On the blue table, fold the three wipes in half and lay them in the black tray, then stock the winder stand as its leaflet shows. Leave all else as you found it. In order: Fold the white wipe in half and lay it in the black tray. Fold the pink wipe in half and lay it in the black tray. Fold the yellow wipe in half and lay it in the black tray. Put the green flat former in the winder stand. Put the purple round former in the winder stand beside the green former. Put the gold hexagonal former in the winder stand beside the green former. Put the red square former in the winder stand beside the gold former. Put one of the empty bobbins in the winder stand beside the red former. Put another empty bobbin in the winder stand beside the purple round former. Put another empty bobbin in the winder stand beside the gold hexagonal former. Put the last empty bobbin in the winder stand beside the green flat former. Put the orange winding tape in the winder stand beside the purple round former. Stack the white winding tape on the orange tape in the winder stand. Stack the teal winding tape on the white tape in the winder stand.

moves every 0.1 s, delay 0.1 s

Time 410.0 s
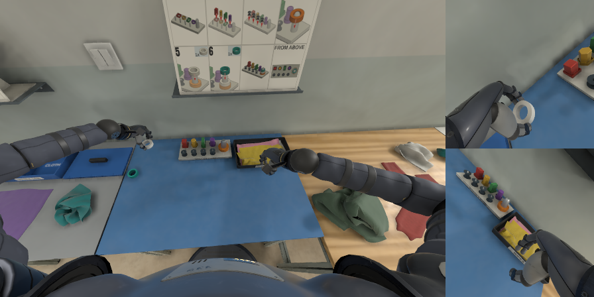C552 R547642327500600500472500596039t515520625i524574626m506574626r490540566l479539559e625584266 L407646366502600500493500400045t515486625i524426626m506427625r490458556l478459551e373567274 E500552

L544497503499502499500
L544498503500503500500
L544497502500503500500
L544497502500502500500
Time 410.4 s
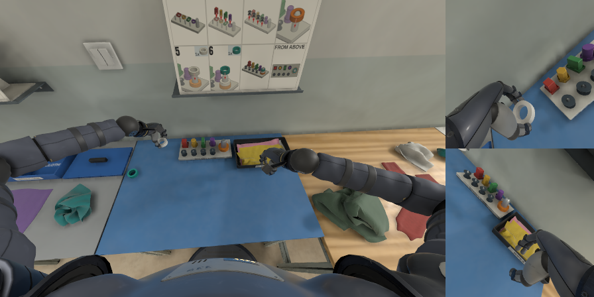C552 R547642327500600500472500596039t515520625i524574626m506574626r490540566l479539559e625584266 L427644367503600499489500401045t515486625i524427626m506427625r490458556l478459551e378568280 E500552

L543497503500502500500e518502520
L544496503500502500500e520501521
L544496503500502500500e522503521
L544498502500503500500e523504520
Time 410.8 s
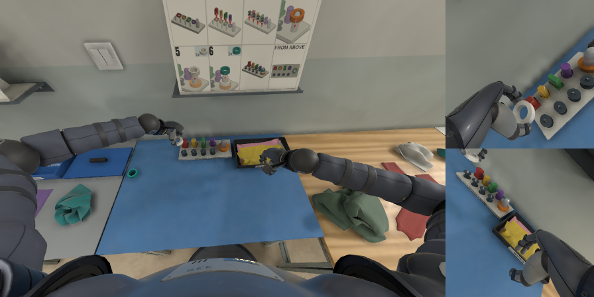C552 R547642327500600500472500596039t515520625i524574626m506574626r490540566l479539559e625584266 L446642368503600499486500401045t515486625i524427626m506427625r490458556l478459551e386570289 E500552

L543497503e524504519
L543497503500502500500e526503519
L544497503500502500500
L544496503500502500500
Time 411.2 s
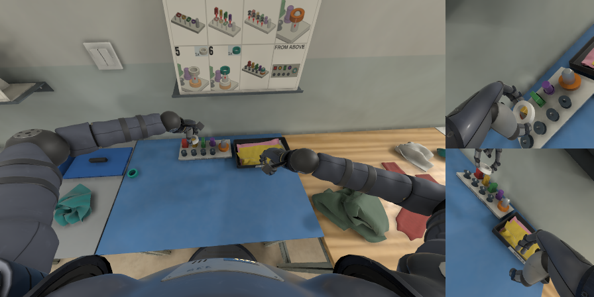C552 R547642327500600500472500596039t515520625i524574626m506574626r490540566l479539559e625584266 L466641369503600499483499401045t515486625i524427626m506427625r490458556l478459551e397572298 E500552

L544497502500502500500
L543498503500502500500
L542500504e534502514
L540502504e534501512
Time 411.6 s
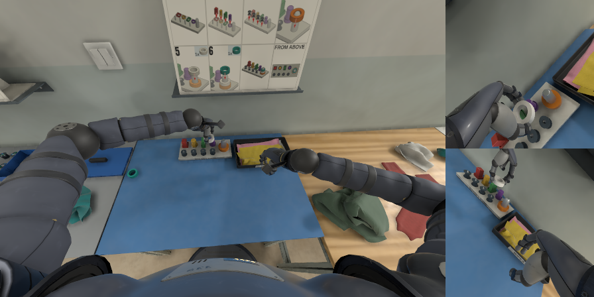C552 R547642327500600500472500596039t515520625i524574626m506574626r490540566l479539559e625584266 L485640370503600498480499402045t515486625i524427626m506427625r490458556l478459551e411574305 E500552

L535503504t500484498r500499499e531503509
L523506503
L512508501
L504505500
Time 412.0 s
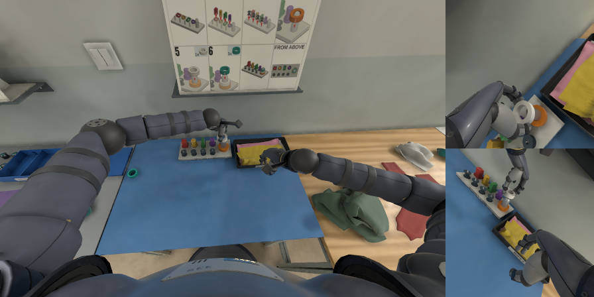C552 R547642327500600500472500596039t515520625i524574626m506574626r490540566l479539559e625584266 L500642372503600498480499402045t515486625i524427626m506427625r490457556l478459551e424575309 E500552

hold
hold
L500500500
hold
hold
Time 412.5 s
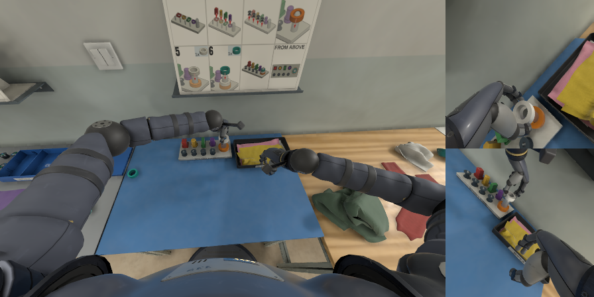C552 R547642327500600500472500596039t515520625i524574626m506574626r490540566l479539559e625584266 L501643372503600499480499402045t515486625i524427626m506427625r490457556l478459551e426576309 E500552

hold
L500501500
L500502501
L500503501501501500500
L500504501
L499505500
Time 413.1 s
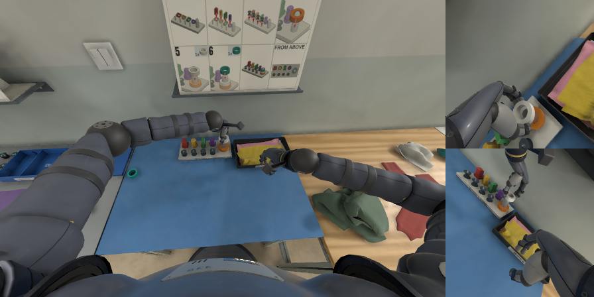C552 R547642327500600500472500596039t515520625i524574626m506574626r490540566l479539559e625584266 L501644373503600499479500402045t515486625i524427626m506427625r490457556l478459551e426577309 E500552

L499505500
L500506500
L500506500
L500505500
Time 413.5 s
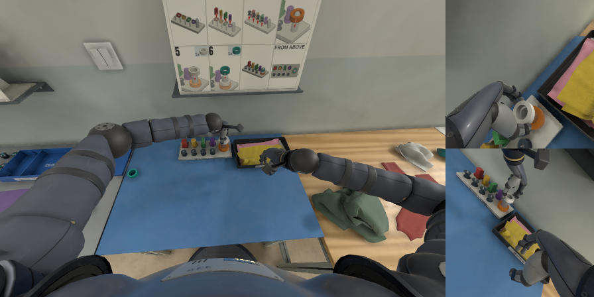C552 R547642327500600500472500596039t515520625i524574626m506574626r490540566l479539559e625584266 L501646373503600499479500402045t515486625i524427626m506427625r490457556l478459551e427578309 E500552

L500504500
L500505500
L500505500
L500505500
